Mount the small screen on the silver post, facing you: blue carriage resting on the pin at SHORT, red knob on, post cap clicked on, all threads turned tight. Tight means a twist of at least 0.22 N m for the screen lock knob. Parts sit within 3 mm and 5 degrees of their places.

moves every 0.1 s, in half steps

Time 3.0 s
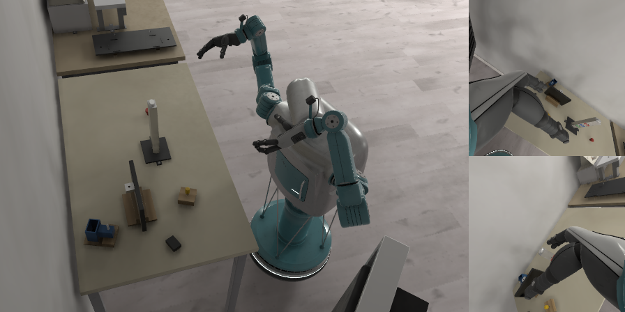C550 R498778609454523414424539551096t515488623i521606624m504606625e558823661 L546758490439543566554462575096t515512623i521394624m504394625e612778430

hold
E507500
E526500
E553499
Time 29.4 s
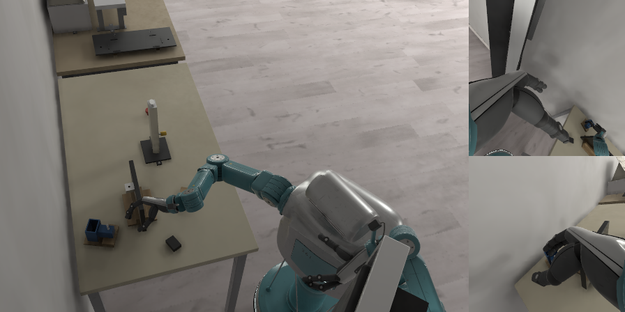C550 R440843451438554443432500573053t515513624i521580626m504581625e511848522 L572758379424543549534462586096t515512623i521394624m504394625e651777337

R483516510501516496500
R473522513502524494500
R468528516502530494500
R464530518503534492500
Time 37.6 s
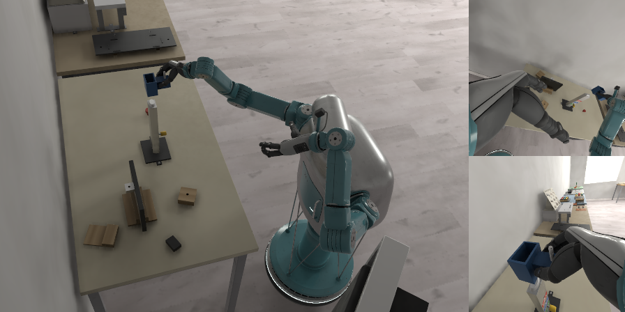C550 R448799590430568478470500595029t514523624i521567626m504568625e531822600 L554758485464543583576462553096t515512623i521394624m504394625e597777406

hold
hold
hold
hold
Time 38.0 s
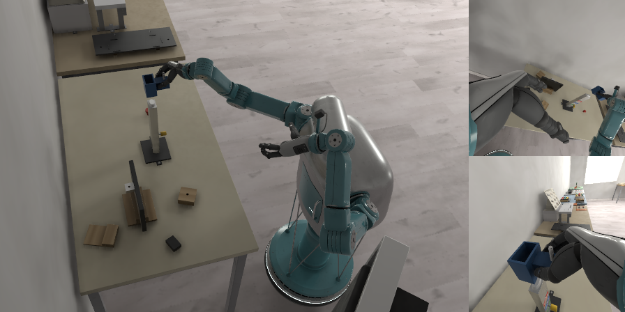C550 R448799589431568478470500595029t514523624i521567626m504568625e531822600 L554758484464543583576462553096t515512623i521394624m504394625e597777406

hold
hold
R504512500500500502500
R506528498500502506500
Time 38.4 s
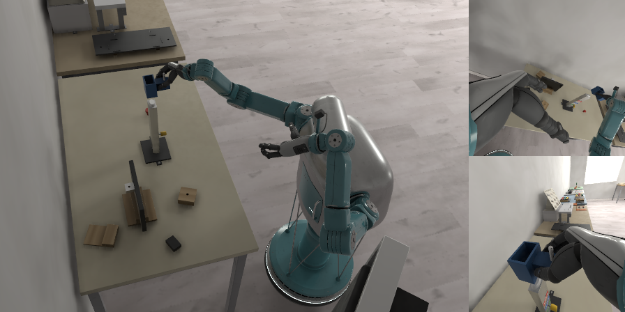C550 R448801589430568478470500595029t514523624i521567626m504568625e531823600 L554758484464543583576462553096t515512623i521394624m504394625e597777406

R506540498498502506500
R506542500498502506500
R504536500
R502524500
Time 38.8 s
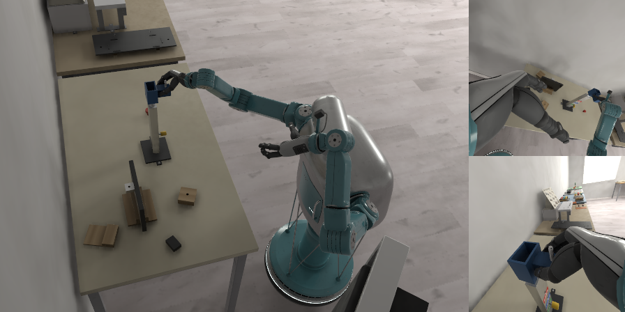C550 R449810589427565478471500596029t514523624i521567626m504568625e533831604 L554758484464543583576462553096t515512623i521394624m504394625e597777406

R502512500
hold
hold
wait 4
R500508496
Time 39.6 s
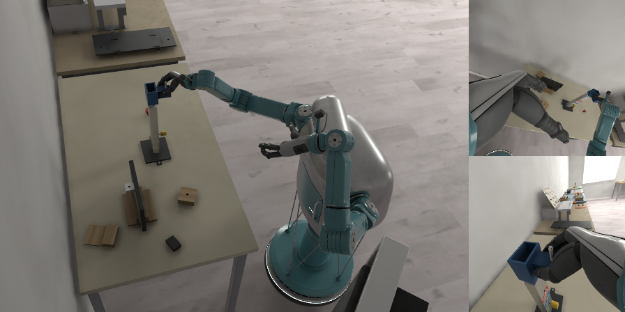C550 R449811589427565478471500596029t514523624i521567626m504568625e534832604 L554758484464543583576462553096t515512623i521394624m504394625e597777406

R500518494
R500522496
R500522500
R500522502
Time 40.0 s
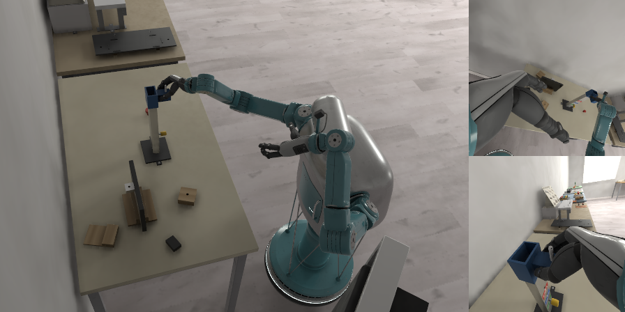C550 R449816588427565478471500596029t514523624i521567626m504568625e535835605 L554758484464543583576462553096t515512623i521394624m504394625e597777406

R500520500
R500512500t504534488
hold
R502500500
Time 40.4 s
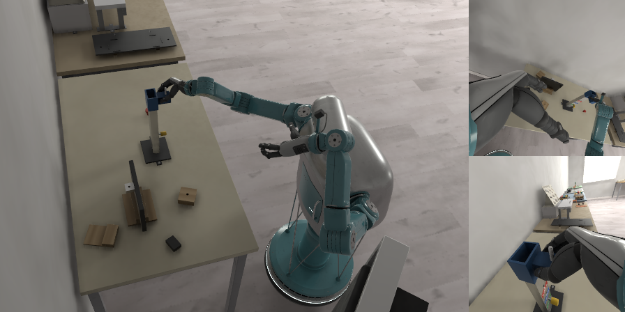C550 R449818588427565478471500596029t514523624i521567626m504568625e536837606 L554758484464543583576462553096t515512623i521394624m504394625e597777406

hold
R502502500
R500518500e507506510
R500540500
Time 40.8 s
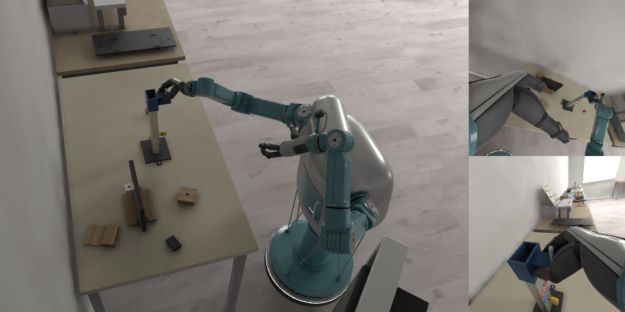C550 R449820588427565478471500596029t514523624i521567626m504568625e536837607 L554758484464543583576462553096t515512623i521394624m504394625e597777406

R500564500
R500582500
R500592500
R502596498e531538520
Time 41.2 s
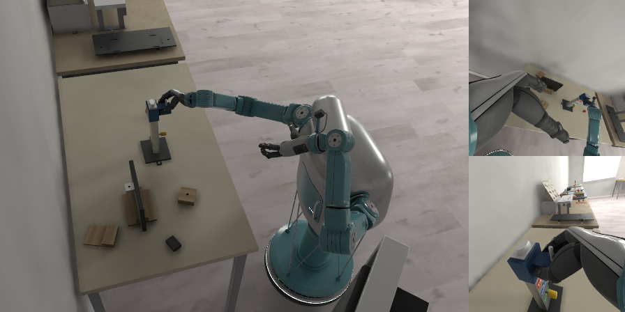C550 R449837588427565478471500596029t514523624i521567626m504568625e541846610 L554758484464543583576462553096t515512623i521394624m504394625e597777406

R502594498
R500588498
R500572500
R500554500
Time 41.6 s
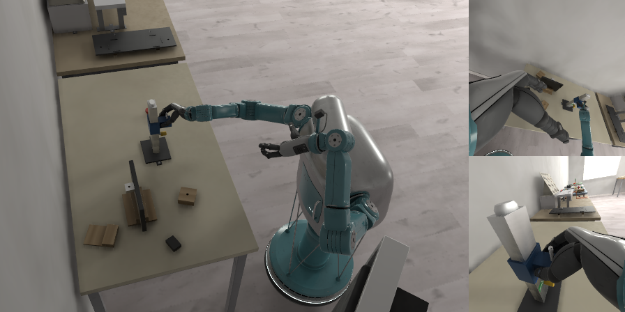C550 R449856588427565478471500596030t514523624i521567626m504568625e547853612 L554758484464543583576462553096t515512623i521394624m504394625e597777406

R502536498
R502526498
R500514500
R500504500
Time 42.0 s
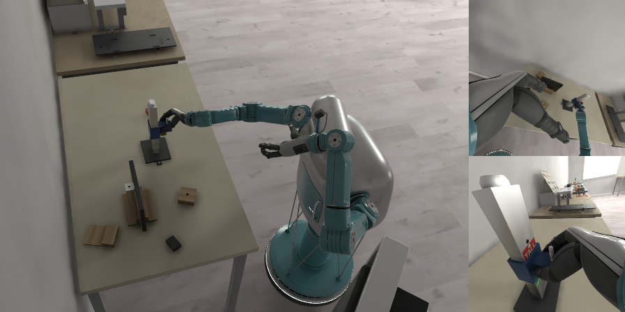C550 R449862588427565478471500596029t514523624i521567626m504568625e549856612 L554758484464543583576462553096t515512623i521394624m504394625e597777406

hold
hold
Rt502518495i500487496m500495498
Rt500501500i500499500m500499500
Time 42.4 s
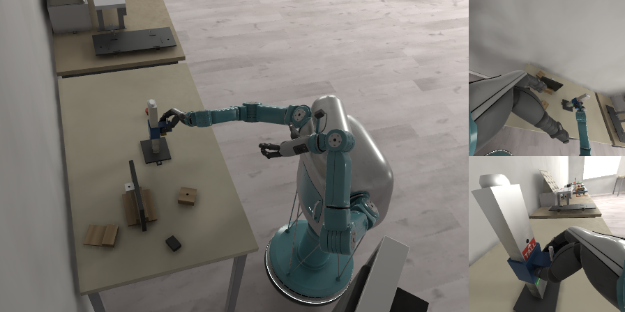C550 R449862588427565478471500596030t514523624i521567626m504568625e549856612 L554758484464543583576462553096t515512623i521394624m504394625e597777406

Rt500499500i500501500m500501500
Rt500499500i500501500m500501500
Rt500499500i500502500m500502500
Rt500498500i500502500m500503500
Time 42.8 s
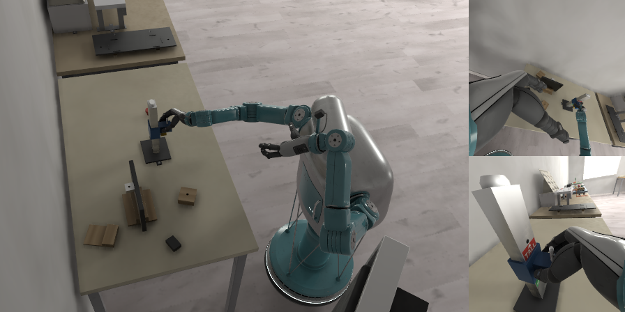C550 R449862588427565478471500596035t514520625i521570626m503571625e549856612 L554758484464543583576462553096t515512623i521394624m504394625e597777406

Rt501493500i500510499m500508500
Rm500509500
R500502500t501496500m501506500
Ri500502500
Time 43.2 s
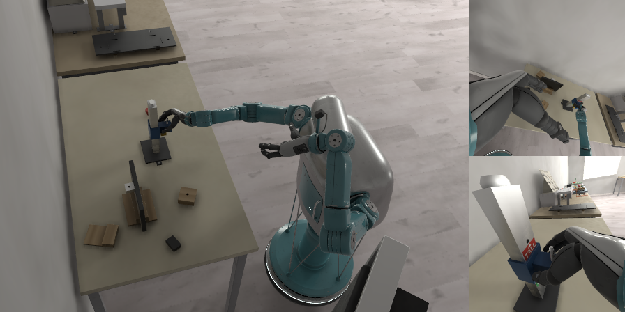C550 R449862588427565478471500596050t515514625i521579625m504579625e549856612 L554758484464543583576462553096t515512623i521394624m504394625e597777406

hold
Rt500501500
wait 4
R506492502
R520478505e505486518
R534462508502498500500t500505500i500495500m500495500
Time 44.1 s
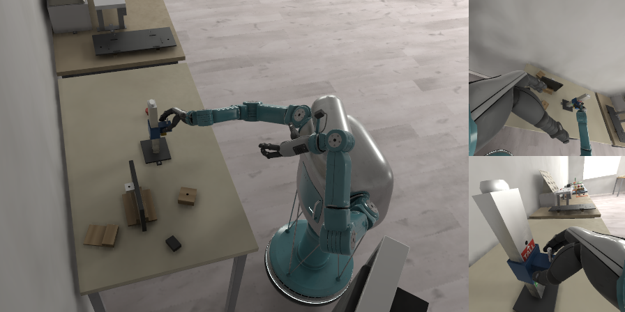C550 R451860589427565478471500596049t515515625i521579626m504579625e549854614 L554758484464543583576462553096t515512623i521394624m504394625e597777406

R546448508502496500500
R554442497502488498500t500505500i500494500m500495500
R561440479506478496500i500497499m500499499
R554440461508470494500t501511498i500492498m500496499
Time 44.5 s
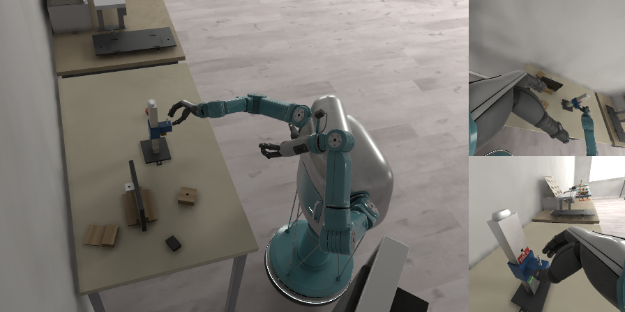C550 R462848587430566474462497593038t515520625i521573625m504574625e553849622 L554758484464543583576462553096t515512623i521394624m504394625e597777406

R535440450508468494500t500501500i500498500m500499500
R511440440508466494500t500507499i500495500m500497500e475474489
R491440433508466494500t500496501i500503501m500500501
R479438431508466494500
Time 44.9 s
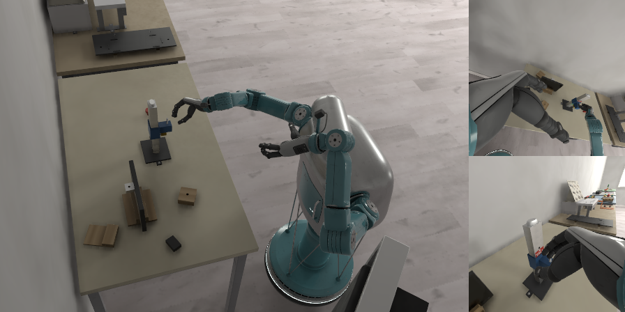C550 R466836574441571462441494580029t515526624i521569625m504571625e548844620 L554758484464543583576462553096t515512623i521394624m504394625e597777406

R476440429508466496500
R476440429508466496500t500498500
R476440429508466496500
R475442431508468496500
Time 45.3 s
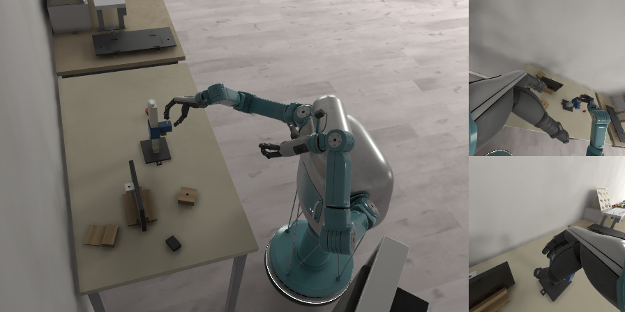C550 R461823559454576454422491562035t515521625i521572625m504572626e537838608 L554758484464543583576462553096t515512623i521394624m504394625e597777406

R479448439508472496500
R482458451506478498500
R488470465502484498500
R493484480502492500500
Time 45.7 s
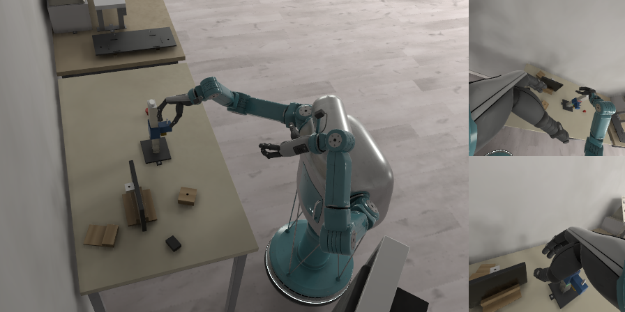C550 R458814547465579450412491547035t515521624i521572625m504572626e531831598 L554758484464543583576462553096t515512623i521394624m504394625e597777406

hold
R500500498500500500500
R500500500
hold
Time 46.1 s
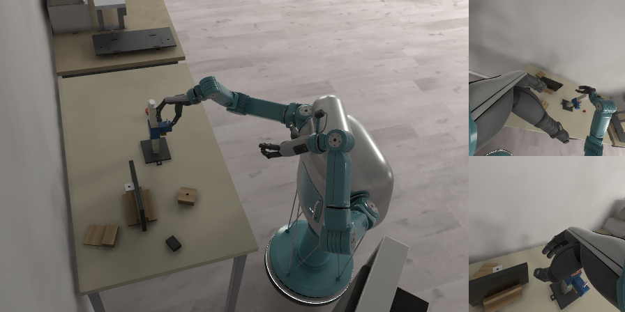C550 R458813546465580450412491546035t515521624i521572625m504572626e530830597 L554758484464543583576462553096t515512623i521394624m504394625e597777406

B502497500
B509488500
B518476501
B526466501
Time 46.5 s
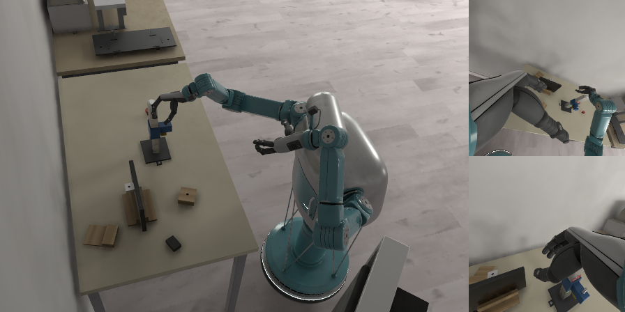C550 R450813551465580450412490546035t515521624i521572625m504572626e525830601 L547757489464543583576462553096t515512623i521394624m504394625e592777410

B531459501
B533456502
B532457502
B528462501
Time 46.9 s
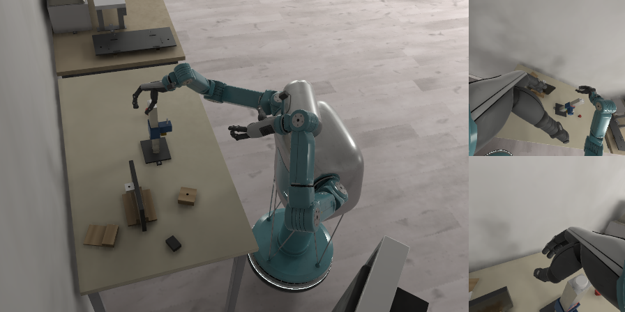C550 R430813565466580450412491546035t515521624i521572625m504572626e505830614 L527758503463543583575462553096t515512623i521394624m504394625e573777423

B521471501
B513483501
hold
hold
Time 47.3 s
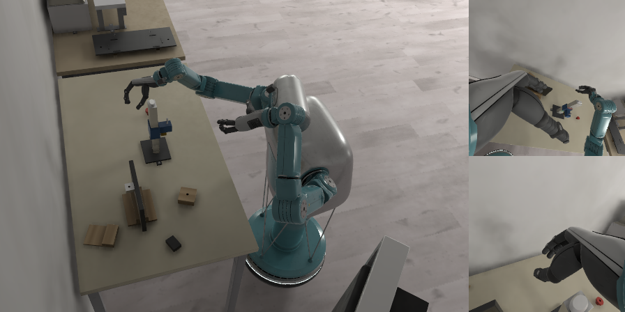C550 R424813569466580450411491546035t515521624i521572625m504572626e496830620 L521758508463543582575461554096t515512623i521394624m504394625e564777430

hold
hold
hold
hold
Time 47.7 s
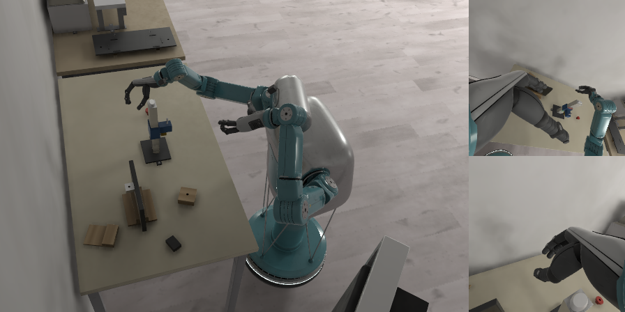C550 R424813569466580450412491546035t515521624i521572625m504572626e497830620 L521758507463543582575462554096t515512623i521394624m504394625e565777429

hold
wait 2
L500500502
L502500508506502496500
L501502518512506493500
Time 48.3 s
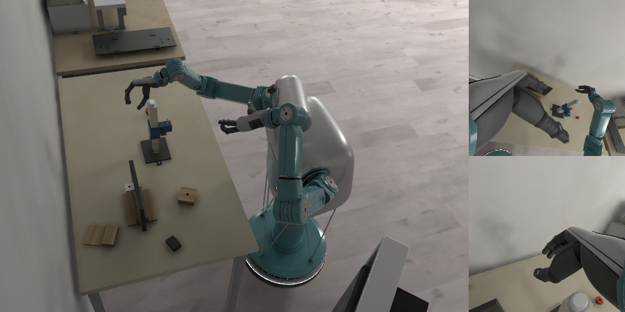C550 R424813569466580450412491546035t515521624i521572625m504572626e496830620 L521758508464542583575460552096t515512623i521394624m504394625e564777429

L502502528521512487500e492508500
L506500538529516482500e494508498
L511496545537518476500e490512499
L513492551544520471500e484516501
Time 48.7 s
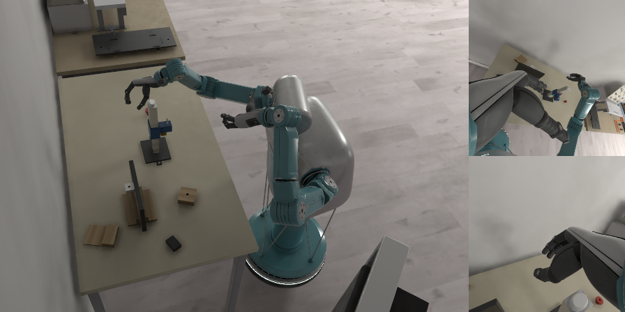C550 R424813569466580450412491546035t515521624i521572625m504572626e496830620 L523757516478527594573441534096t515512623i521394624m504394625e562779429

L513484553552520463500e482518501
L517470553561522455500e480522501
L515458547567522446500e478526501
L508446537574522436500e476530501
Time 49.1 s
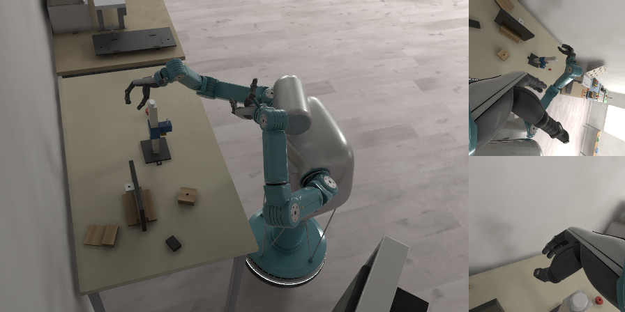C550 R424813569466580450412491546035t515521624i521572625m504572626e496830620 L527749528496488599550414492096t515512623i521394624m504394625e558784430

L499432524578520426500e478532499
L484422507581520419500e474534504
L461418488585520411500e474540502
L434422466588518403500e474542502
